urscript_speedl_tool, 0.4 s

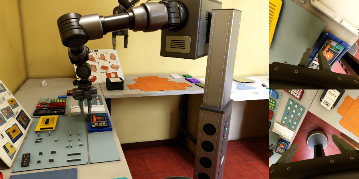R -88 140 1510, 0 100 0, 54 0 84, 110. L -236 422 1093, 0 100 0, 87 0 49, 26. Base. Camera 476, 0 27 96, 100 -2 0

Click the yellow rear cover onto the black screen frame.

speedl(in_tool([0.000, 0.000, 0.000, 0.00, 0.00, 0.00]), a=5) # right
rq_move(0) # right
speedl(in_tool([0.072, -0.260, 0.000, -0.01, 0.01, 0.43]), a=5) # left
rq_move(195) # left
set_base([0.000, 0.000, 0.000])
